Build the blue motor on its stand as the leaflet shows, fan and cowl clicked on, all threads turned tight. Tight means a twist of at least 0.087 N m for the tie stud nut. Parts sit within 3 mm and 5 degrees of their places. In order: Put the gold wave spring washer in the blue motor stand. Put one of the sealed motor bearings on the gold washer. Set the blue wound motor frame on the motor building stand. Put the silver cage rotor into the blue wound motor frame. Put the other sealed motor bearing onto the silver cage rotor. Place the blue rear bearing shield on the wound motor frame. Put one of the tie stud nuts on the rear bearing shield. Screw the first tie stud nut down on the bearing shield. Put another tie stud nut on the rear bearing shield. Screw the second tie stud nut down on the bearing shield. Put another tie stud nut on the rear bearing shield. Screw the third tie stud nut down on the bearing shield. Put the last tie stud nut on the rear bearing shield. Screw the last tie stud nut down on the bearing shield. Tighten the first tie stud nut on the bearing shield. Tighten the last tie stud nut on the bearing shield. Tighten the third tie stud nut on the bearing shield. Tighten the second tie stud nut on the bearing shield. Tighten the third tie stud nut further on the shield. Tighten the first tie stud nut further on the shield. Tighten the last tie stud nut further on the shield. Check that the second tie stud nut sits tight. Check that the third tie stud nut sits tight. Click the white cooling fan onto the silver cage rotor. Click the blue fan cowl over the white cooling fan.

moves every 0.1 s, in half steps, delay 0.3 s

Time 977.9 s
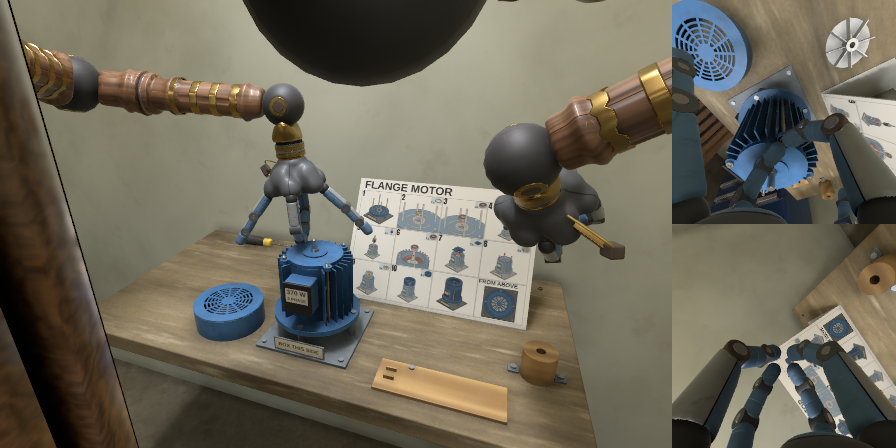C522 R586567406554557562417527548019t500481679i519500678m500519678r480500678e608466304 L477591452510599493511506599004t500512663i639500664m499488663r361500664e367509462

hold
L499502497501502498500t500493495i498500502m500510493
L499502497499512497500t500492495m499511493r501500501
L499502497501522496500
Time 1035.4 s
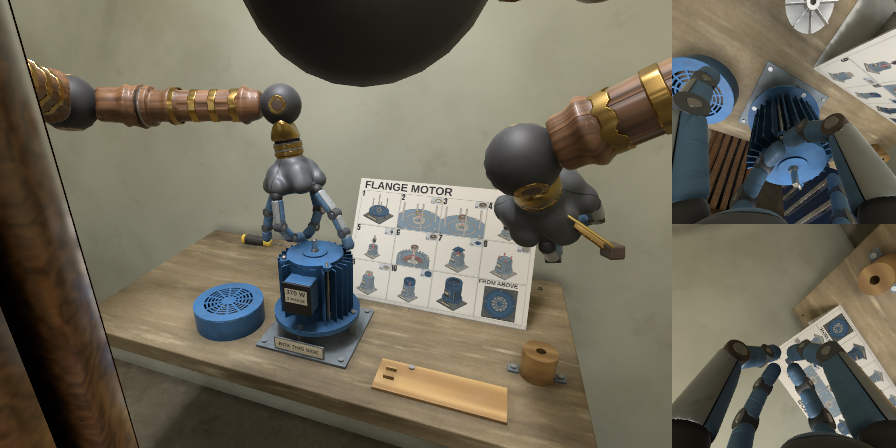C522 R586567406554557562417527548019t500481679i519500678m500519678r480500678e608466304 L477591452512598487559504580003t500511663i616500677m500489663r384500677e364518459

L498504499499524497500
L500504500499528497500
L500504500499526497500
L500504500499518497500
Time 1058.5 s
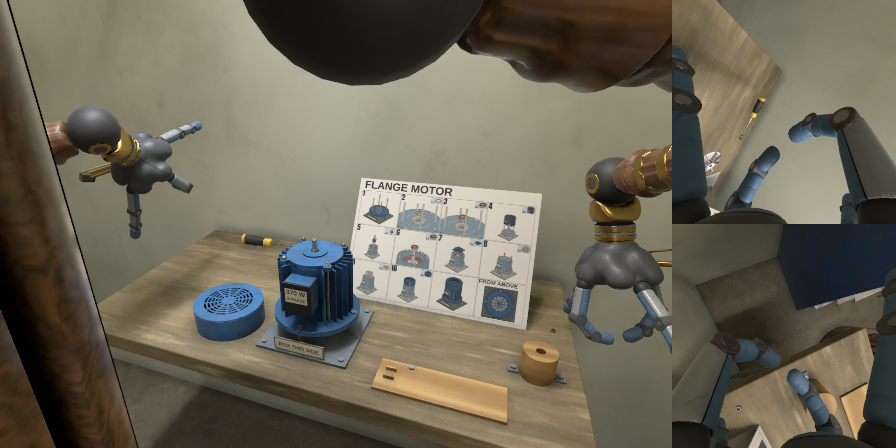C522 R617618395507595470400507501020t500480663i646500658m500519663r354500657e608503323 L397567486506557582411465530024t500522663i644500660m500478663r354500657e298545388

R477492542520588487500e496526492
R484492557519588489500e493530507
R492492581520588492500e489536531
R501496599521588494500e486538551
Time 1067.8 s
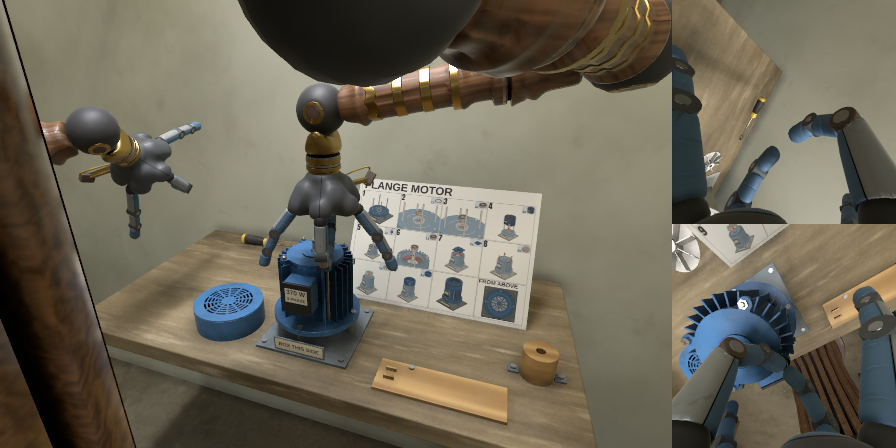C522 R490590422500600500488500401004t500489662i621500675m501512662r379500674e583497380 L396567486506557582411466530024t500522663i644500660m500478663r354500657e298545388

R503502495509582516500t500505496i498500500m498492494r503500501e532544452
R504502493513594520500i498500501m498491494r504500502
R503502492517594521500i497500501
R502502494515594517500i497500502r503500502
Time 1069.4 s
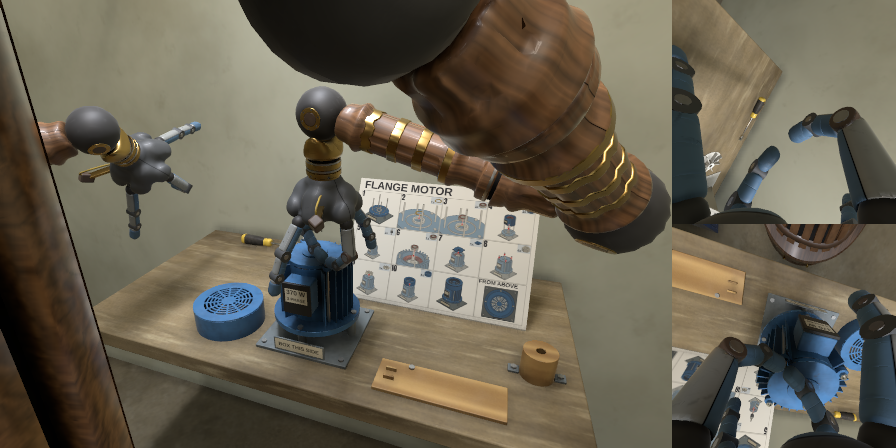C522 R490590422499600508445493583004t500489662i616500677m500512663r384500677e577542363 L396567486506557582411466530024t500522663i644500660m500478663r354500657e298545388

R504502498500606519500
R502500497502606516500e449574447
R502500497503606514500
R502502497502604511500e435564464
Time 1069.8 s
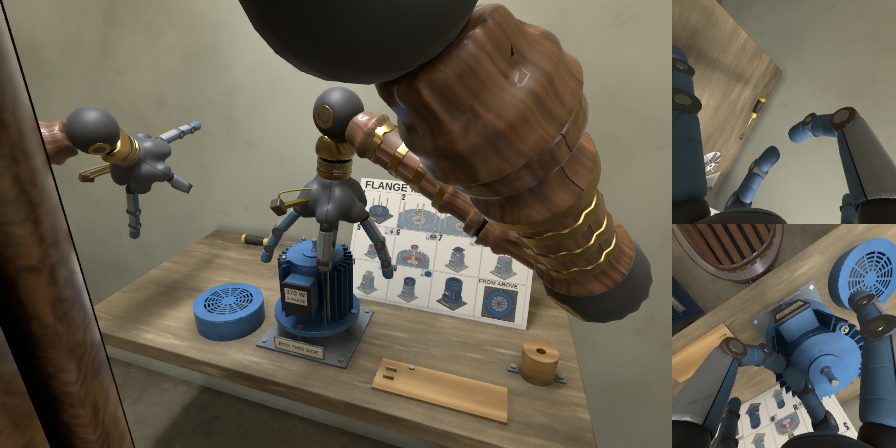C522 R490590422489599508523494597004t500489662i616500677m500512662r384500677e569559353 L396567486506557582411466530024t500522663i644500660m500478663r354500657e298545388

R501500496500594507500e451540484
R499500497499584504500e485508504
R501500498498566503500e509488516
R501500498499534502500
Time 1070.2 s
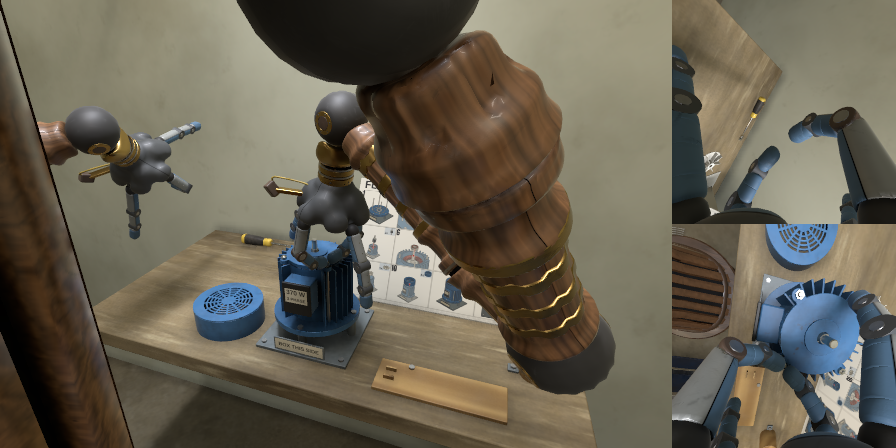C522 R490590422490598518586499552004t500488663i616500677m500511662r384500677e556575342 L396567486506557582411466530024t500522663i644500660m500478663r354500657e298545388

hold
hold
Rt500505497i499500500m500494496e515490503
Rt500502499i499500500m500498499e523482505
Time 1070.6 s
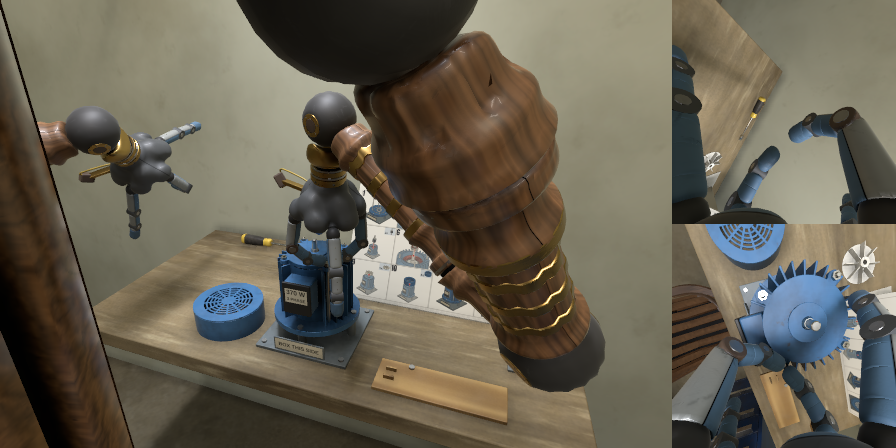C522 R490590422496598520599501515004t500488663i616500677m500511662r384500677e555575344 L396567486506557582411466530024t500522663i644500660m500478663r354500657e298545388

Rt500499500i501500500m500501500e522482507
R502500497500492500500t500498500i501500500e524480507
R502500497501454498500t500497500m500503500e546464507
R503500499503412495500t500497500m500503500
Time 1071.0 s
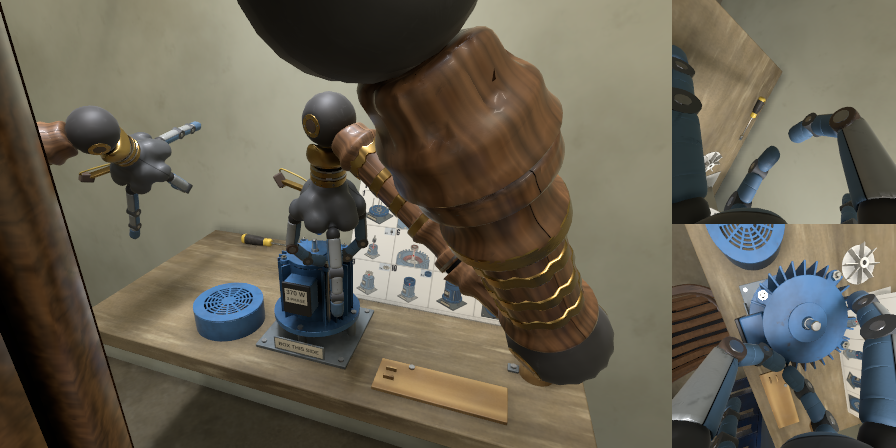C522 R490590422496598520599501515004t500488663i615500677m500511662r384500677e557573344 L396567486506557582411466530024t500522663i644500660m500478663r354500657e298545388

R503500499501394491500t500497500i505500497m500504500r494500497e567432523
R501498498499390490500i516500491r483500491
R501496498498390489500i517500490r481500489e551418546
R501496498497390486500i516500490m500501501r482500489
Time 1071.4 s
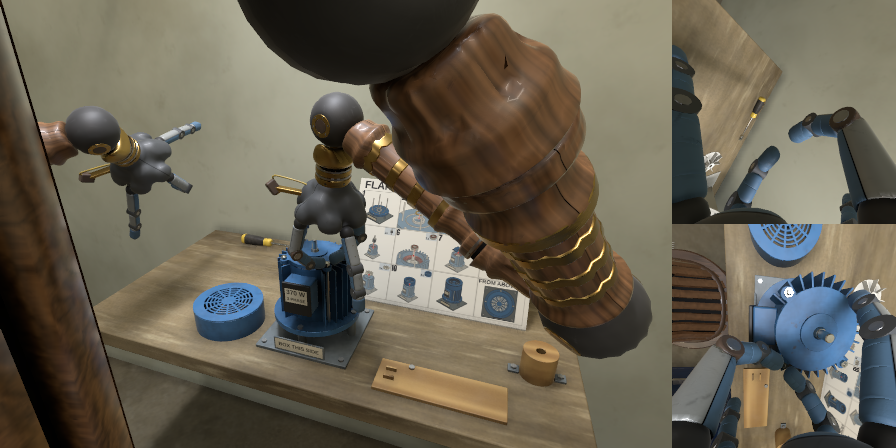C522 R490591422491598518583497556010t500485663i617500677m500514662r384500677e566566346 L396567486506557582411466530024t500522663i644500660m500478663r354500657e298545388

R498498499499388480500i512500492r486500490
R497498498503388478500i510500493r490500492e521414562
R499498497505388477500i508500494r494500495
R501498496509386479500i505500496r497500497
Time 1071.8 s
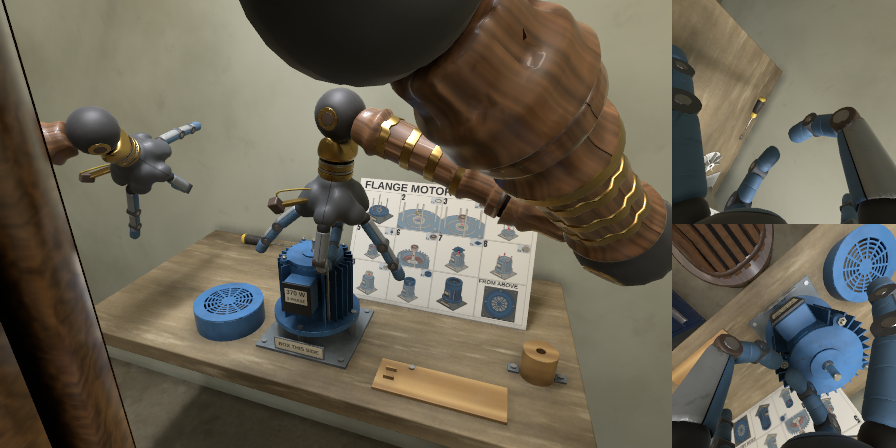C522 R490591422491599508514493599013t500483663i635500666m500516663r363500665e578549355 L396567486506557582411465530024t500522663i644500660m500478663r354500657e298545388

R501498496511388483500i503500497r498500498e519424529
R501498496513392484500
R502498497513394487500r496500496
R502498497511398491500e527436496
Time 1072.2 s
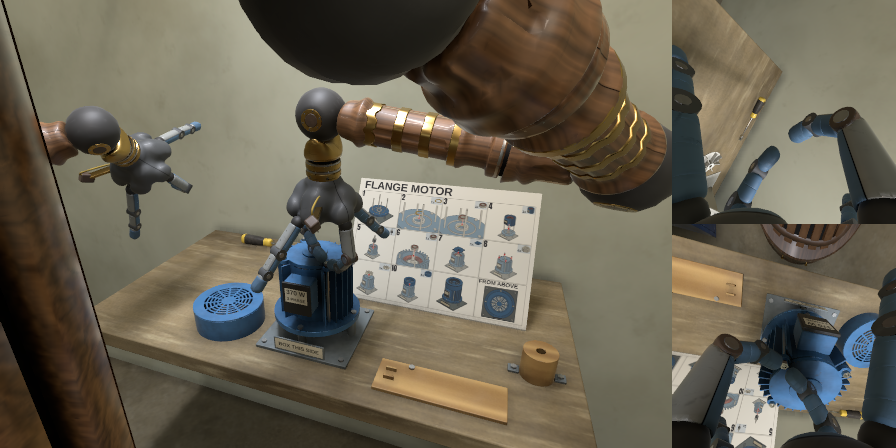C522 R490591422501599510433493574014t500483663i645500658m500517663r356500659e581531367 L396567486506557582411466530024t500522663i644500660m500478663r354500657e298545388

R503498495509402494500
R503498495506406494500
R502498497503410495500
R503498499502412494500e513438502
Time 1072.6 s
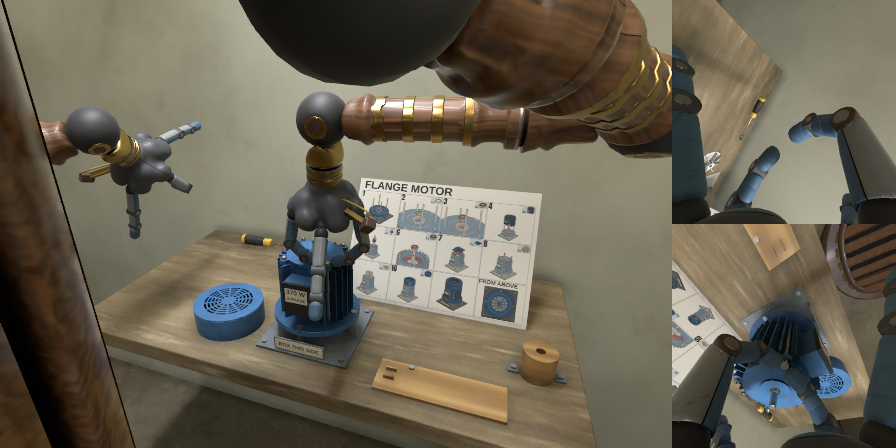C522 R490591422498598519400498503014t500483663i646500658m500517663r357500660e587515370 L396567486506557582411466530024t500522663i644500660m500478663r354500657e298545388

R503498499500412493500
R501498498498412492500
R500498500499412490500
R500498500499410487500
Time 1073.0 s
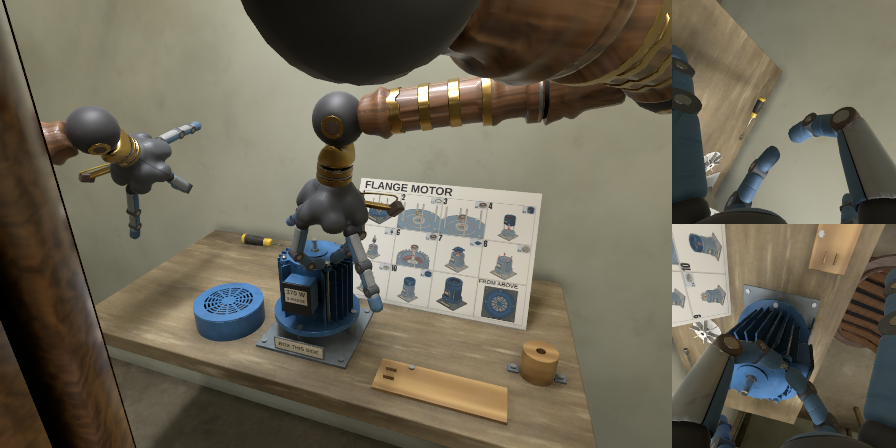C522 R490591422490598517421503438014t500483663i646500657m500517663r357500660e590502369 L396567486506557582411465530024t500522663i644500660m500478663r354500657e298545388

R501500498498406484500e474444540
R499498497501404484500
R499498497503400481500
R501498496507392478500e461446541
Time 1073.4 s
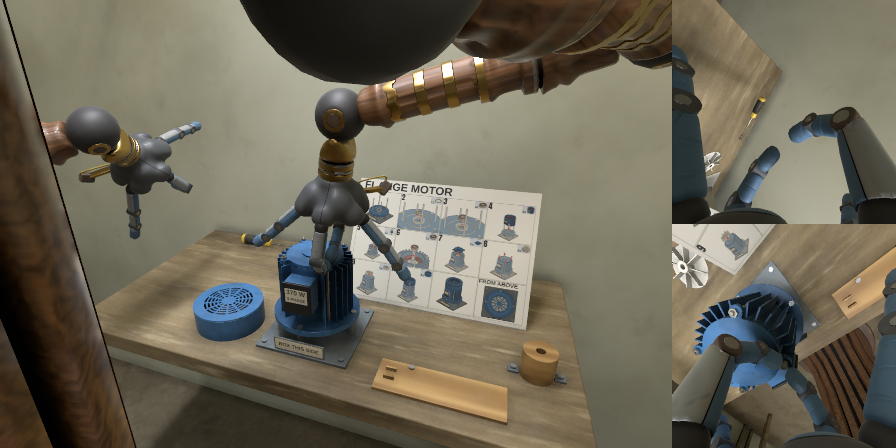C522 R490591422490599509478506403014t500483663i646500657m500517663r357500660e588490374 L396567486506557582411465530024t500522663i644500660m500478663r354500657e298545388

R499498497508410481500
R499498497506454492500
hold
R503500495500500500500
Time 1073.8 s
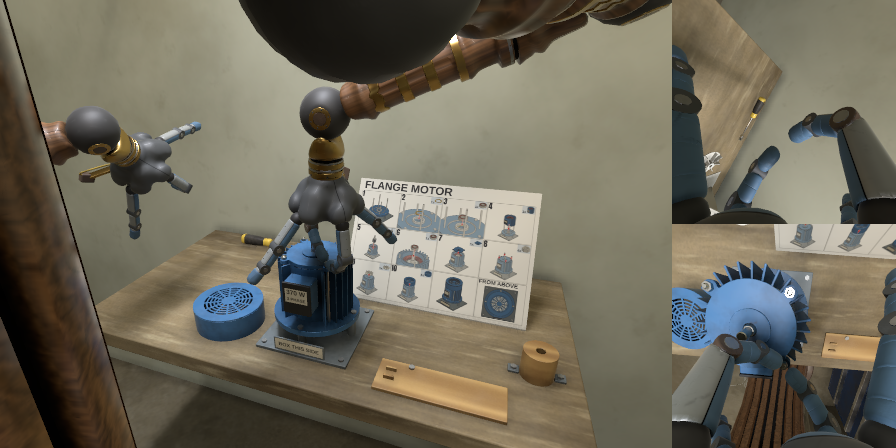C522 R490591422499600508554507416014t500483663i646500657m500517663r357500660e580478383 L396567486506557582411466530024t500522663i644500660m500478663r354500657e298545388

hold
Rt500505500m500495500r497500497
hold
Rt500505500m500494500
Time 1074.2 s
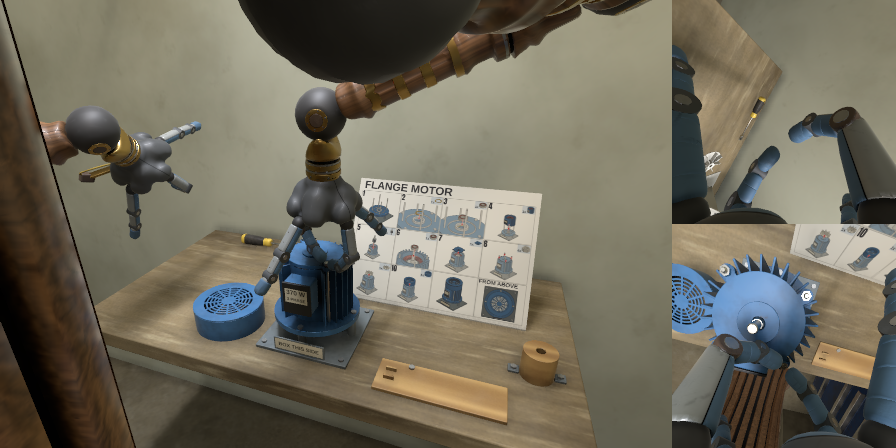C522 R490591422501600509564507423014t500483663i646500657m500517663r357500660e579475385 L396567486506557582411465530024t500522663i644500660m500478663r354500657e298545388

Rt500505500m500494499
Rt500501499m500498498
Rt500503497i497500503m500495495r498500498
R502502497499522504500i494500505r501500501
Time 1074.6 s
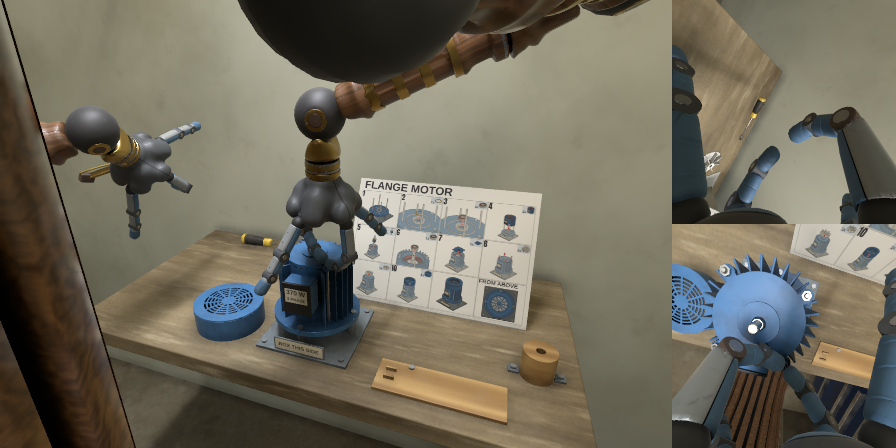C522 R490591422501600509563507423005t500488663i646500657m500512664r358500661e578475385 L396567486506557582411466530024t500522663i644500660m500478663r354500657e298545388

R502502497494568513500t500504498i492500506m500494497r502500502
R504500498491598521500t500504498i492500506m500494497r503500502e535548465
R504500498495604523500t500505497i492500506m500493496r504500503
R502502497497602519500t500505496i493500505m500492495r505500503
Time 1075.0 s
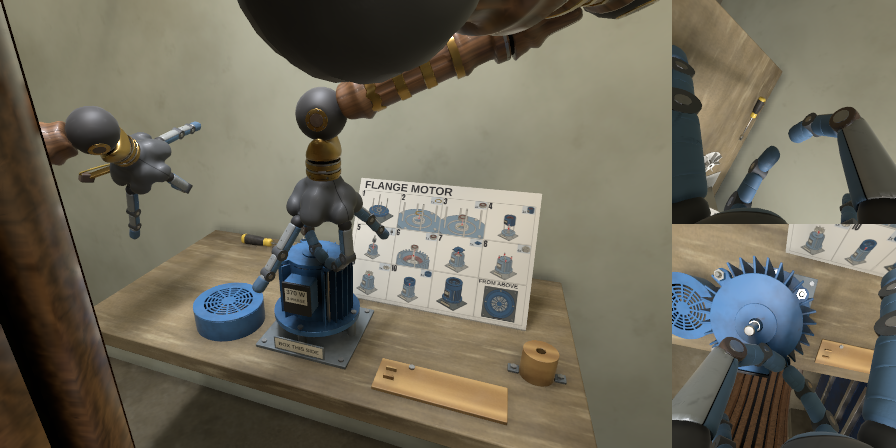C522 R490591422499600508552507415004t500488663i642500661m500512663r359500662e579476384 L396567486506557582411466530024t500522663i644500660m500478663r354500657e298545388

R502502497499598516500t500506496i492500505m500492494r508500506e530552462
R502502497502594516500t500506495i492500505m500491493r508500505
R501502496503590514500i492500505r508500505
R501502496502588511500i492500505r507500504
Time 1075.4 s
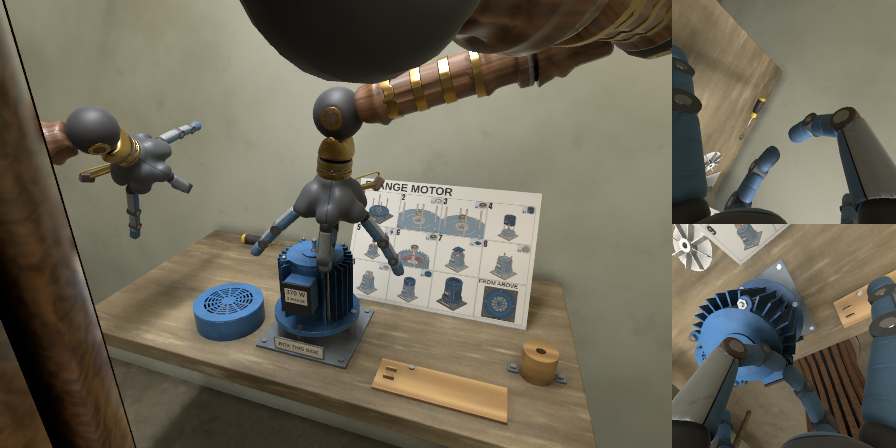C522 R490590422490599508477506403003t500489663i633500668m500511663r365500666e587487376 L396567486506557582411466530024t500522663i644500660m500478663r354500657e298545388

R501502496499588509500i491500504r508500505
R501502496498590506500i492500504r508500504
R499502497498592506500e487556501
R499502497496594507500
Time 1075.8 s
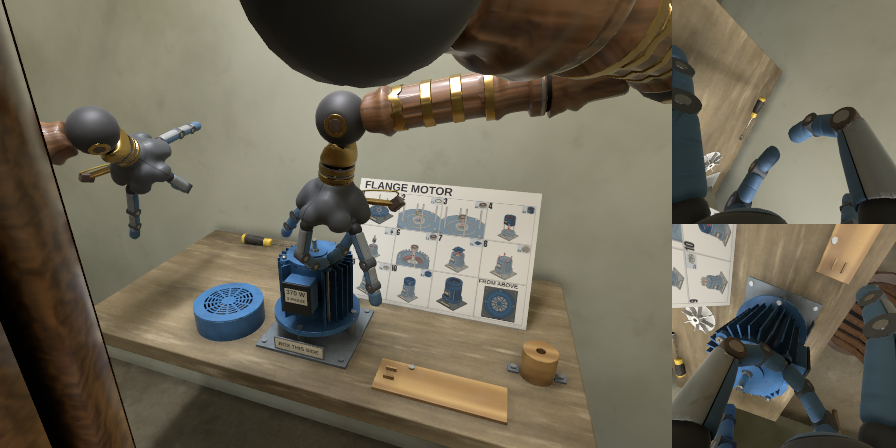C522 R490590422489598517421502439003t500489663i623500674m500512663r374500672e591499369 L396567486506557582411466530024t500522663i644500660m500478663r354500657e298545388

R499502497493598507500m500490493r504500502
R500502500490600508500
R500502500489604509500e473564504
R502502501487608513500
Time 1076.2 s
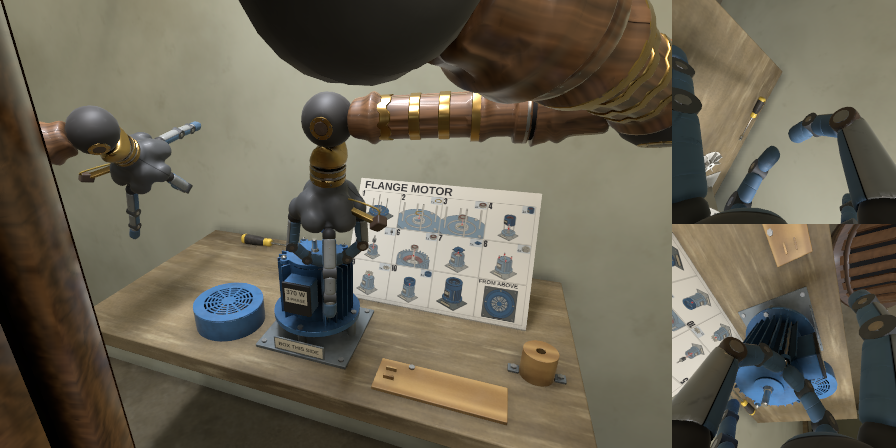C522 R490591422497598519400497505003t500489662i616500677m500512663r381500676e588512369 L396567486506557582411466530024t500522663i644500660m500478663r354500657e298545388

R503502499486612517500
R503502499488614521500e484578463
R504502498493614522500
R504502498496614521500
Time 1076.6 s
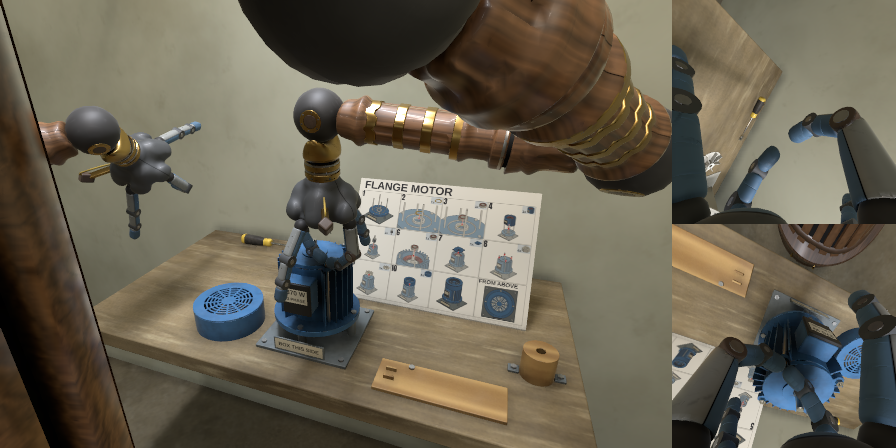C522 R490591422500600509434493575003t500489662i616500677m500512663r384500677e583526369 L396567486506557582411466530024t500522663i644500660m500478663r354500657e298545388

R504502498498612521500e476584439
R502502497501610520500
R502502497502610516500e460580447
R502502497501610513500
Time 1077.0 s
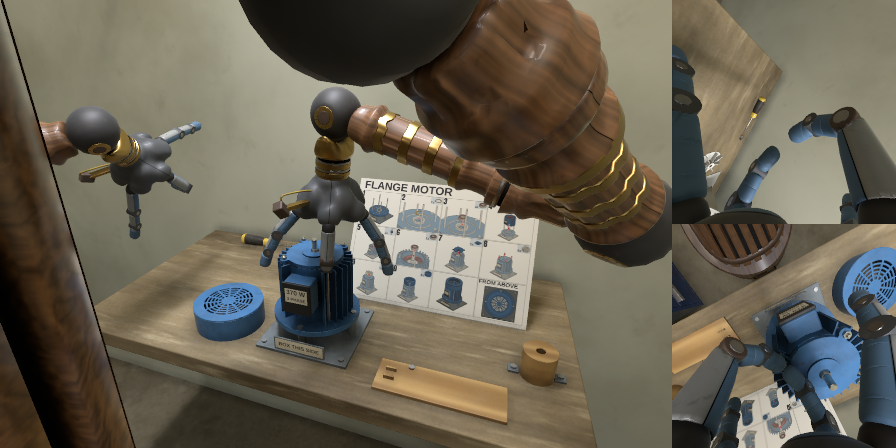C522 R490591422491599508515494599003t500489662i616500677m500512663r384500677e579544359 L396567486506557582411466530024t500522663i644500660m500478663r354500657e298545388

R501502496501610510500e439572472
R499502497500606507500
R499502497499572504500
R501502498500530500500
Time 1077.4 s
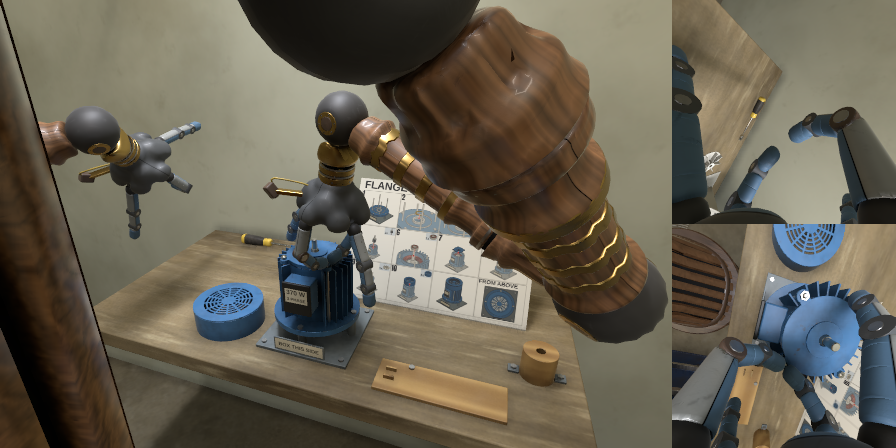C522 R490591422490598517583499556003t500488663i616500677m500511663r384500677e570562347 L396567486506557582411466530024t500522663i644500660m500478663r354500657e298545388

hold
hold
R501498498500500500500
hold
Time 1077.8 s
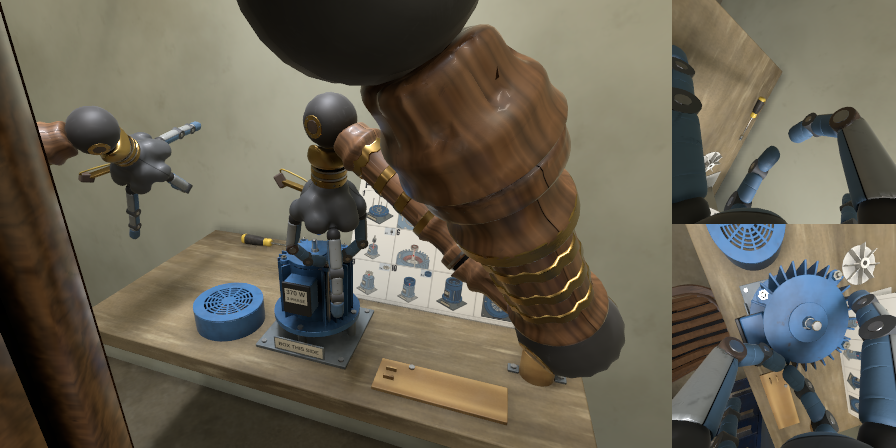C522 R490591422495598520599501515003t500488663i616500677m500511663r384500677e560571345 L396567486506557582411466530024t500522663i644500660m500478663r354500657e298545388

hold
hold
R502500497i499500500m500491494
Rt500503498m500496497e511492502
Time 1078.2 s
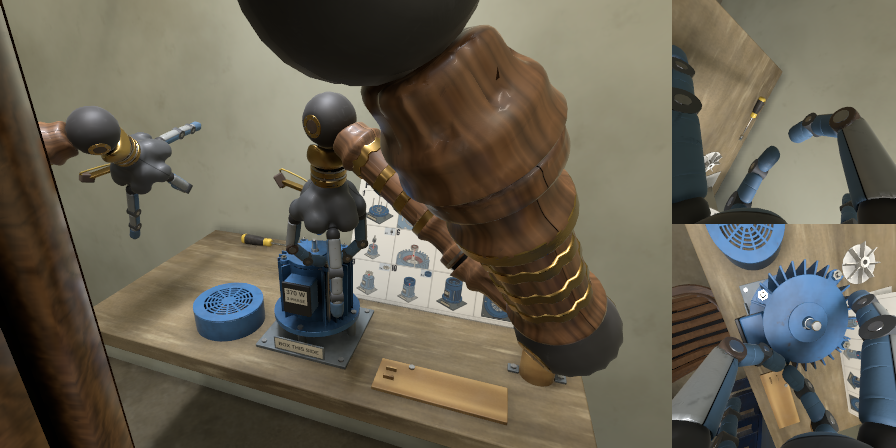C522 R490590422496598520599501515003t500488663i616500677m500511663r384500677e560571345 L396567486506557582411466530024t500522663i644500660m500478663r354500657e298545388

R502502497t500499500i501500500m499500500e518484505
R502502497500498500500i501500500m500501500e520482506
R501502498500492500500t500498500m500502500e524478507
R501502498501456498500t500497500m500503500e542462506
R504500498503418495500t500496500m500505500
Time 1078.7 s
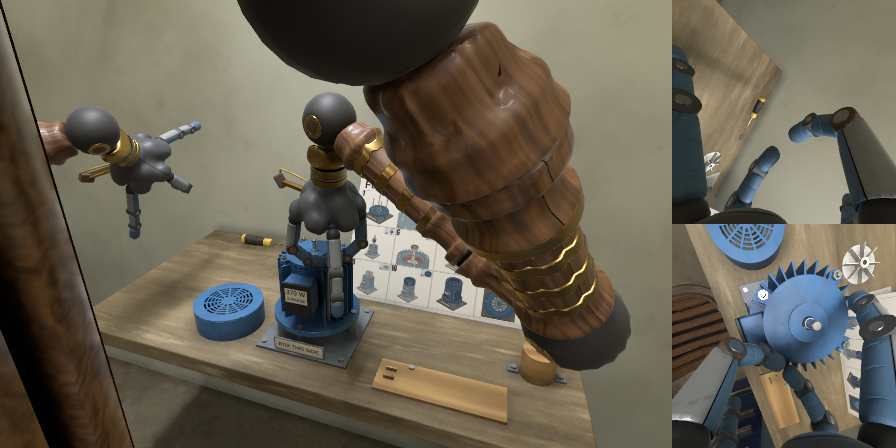C522 R490591422496598520599501516004t500488663i616500677m500511663r384500677e562570346 L396567486506557582411466530024t500522663i644500660m500478663r354500657e298545388

R504500498501400491500m500505501e560432518
R501498498499396490500i514500492r485500492
R500498500498394489500i517500490m500501500r478500487e543422543
R500498500497392486500i520500488r478500486
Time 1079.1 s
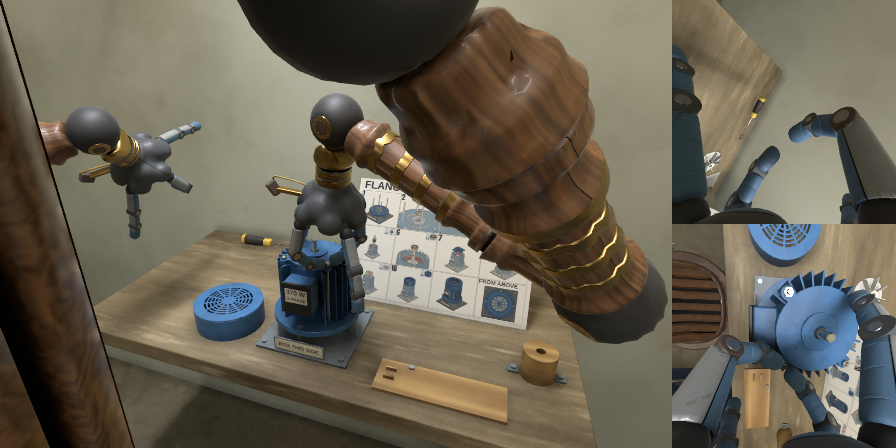C522 R490591422491598518584498554011t500484663i617500677m500515662r384500677e570562347 L396567486506557582411466530024t500522663i644500660m500478663r354500657e298545388

R501496498499390483500i515500490r485500489
R499498497502388479500i512500491r490500492e517414562
R499498497505388477500i508500494
R499498497507388478500i505500496r496500497
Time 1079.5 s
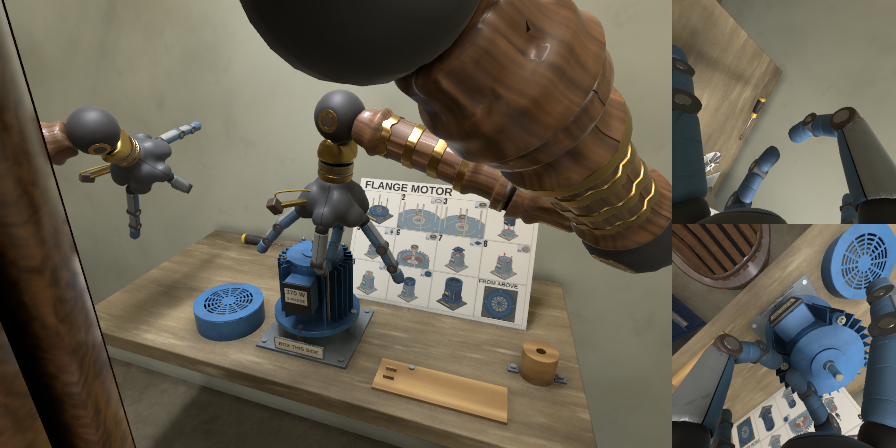C522 R490591422491599508518493598014t500483663i635500666m500517663r363500665e580545356 L396567486506557582411466530024t500522663i644500660m500478663r354500657e298545388

R499498497509394482500r498500498e510426535
R501498496512404486500
R502498494510412488500e513466502
R501498496511412491500
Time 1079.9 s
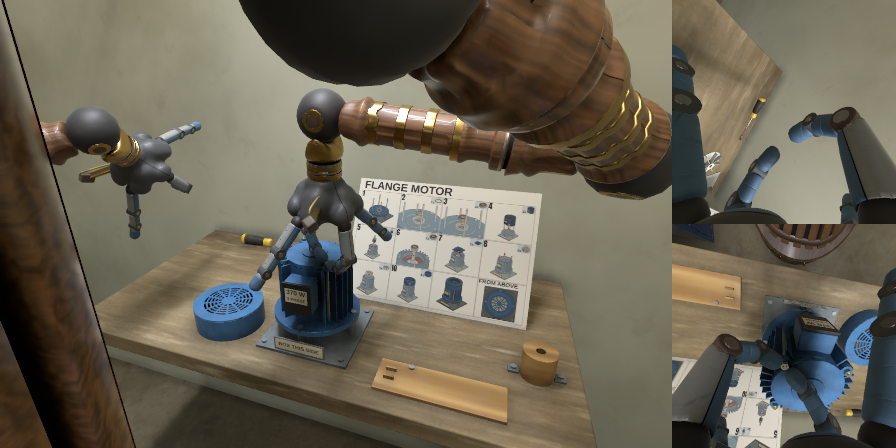C522 R490591422500600509437493577014t500483663i645500658m500517663r355500658e583527368 L396567486506557582411466530024t500522663i644500660m500478663r354500657e298545388

R501498496510406492500
R504498498509404494500
R504500498506408494500e523438491
R504498498503410495500
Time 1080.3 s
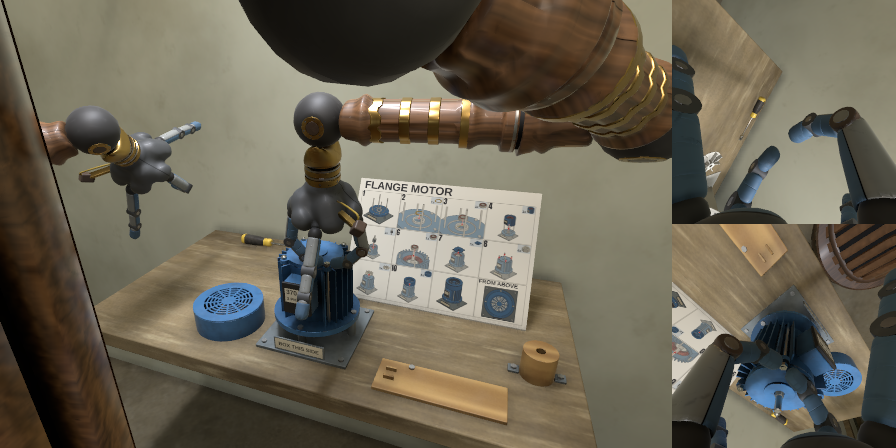C522 R490591422500598518402496518014t500483663i646500658m500517663r354500658e586517370 L396567486506557582411466530024t500522663i644500660m500478663r354500657e298545388

R503498499502410494500
R501498498500412493500
R501498498498412492500
R501498498498412489500
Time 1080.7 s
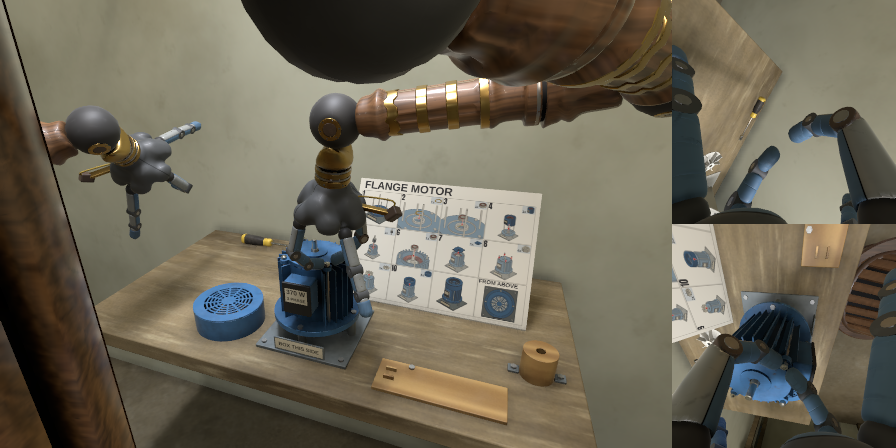C522 R490591422491598518414502449014t500483663i646500658m500517663r354500658e590503369 L396567486506557582411466530024t500522663i644500660m500478663r354500657e298545388

R501498498499410487500
R500498500501406484500e472444539
R499498497502404482500
R498498496504398479500
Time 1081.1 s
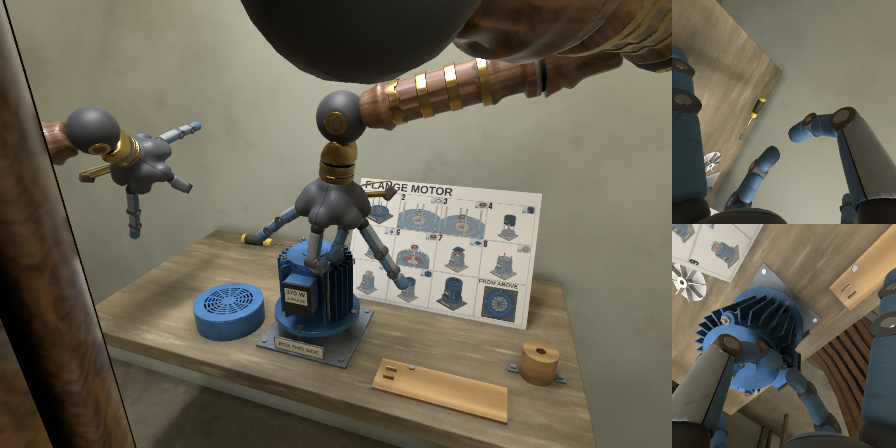C522 R490591422489599510465506407014t500483663i646500658m500517663r354500658e589491373 L396567486506557582411465530024t500522663i644500660m500478663r354500657e298545388

R499498497507392478500e458446542
R501498496505418484500
R502498497503464492500
R502500497501492498500
